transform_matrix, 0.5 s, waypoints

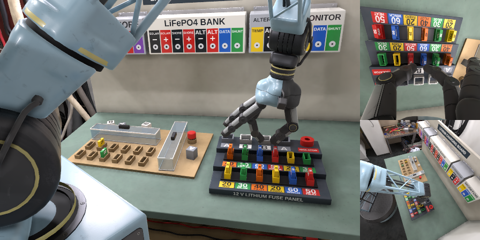R 693 -2 113, -7 12 -99, -51 85 14, 14, tips 0 -20 175, 30 117 164, 0 18 178, -30 118 162. Camera -12 -388 527, 63 66 -41, 70 -71 -6
matrix: -0.855 -0.514 -0.071 0.693 -0.519 0.847 0.116 -0.002 0.000 0.136 -0.991 0.113; gripper: 0.014; thumb: 0.000 -0.020 0.175; index: 0.030 0.117 0.164; middle: 0.000 0.018 0.178; ring: -0.030 0.118 0.162

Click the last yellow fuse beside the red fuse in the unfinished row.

matrix: -0.867 -0.495 -0.062 0.604 -0.499 0.862 0.092 0.180 0.008 0.111 -0.994 0.118; gripper: 0.016; thumb: 0.000 -0.021 0.175; index: 0.030 0.124 0.158; middle: 0.000 0.019 0.178; ring: -0.030 0.124 0.157
